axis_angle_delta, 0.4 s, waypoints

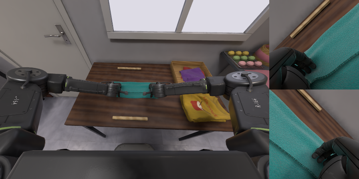R 508 -120 779, 5 0 -100, 100 0 5, 61, tips 13 2 104, 18 76 106, 3 77 106, -11 77 102, -23 78 90. L 512 115 779, 5 1 -100, -100 -1 -5, 62, tips 13 -2 105, 17 -77 105, 3 -76 105, -10 -77 102, -23 -75 92. Base. Head 0 54. Camera 127 0 1337, 59 0 -81, 0 -100 0

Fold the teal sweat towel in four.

right position: 0.0 0.0 -0.3; gripper: 6.2; thumb: 0.0 0.0 0.0; index: 0.0 0.0 0.0; middle: 0.1 0.0 -0.1; ring: 0.0 0.0 0.0; little: 0.0 0.0 0.1
left position: 0.0 0.0 -0.3; rotation: 0.95 0.30 -0.06 0.2; gripper: 6.2; thumb: 0.0 0.0 0.0; index: 0.0 0.0 0.0; middle: 0.1 0.0 0.0; ring: 0.0 0.0 0.0; little: -0.1 -0.2 -0.1
base: 0.0 0.0 0.0
head: 0.2 0.0
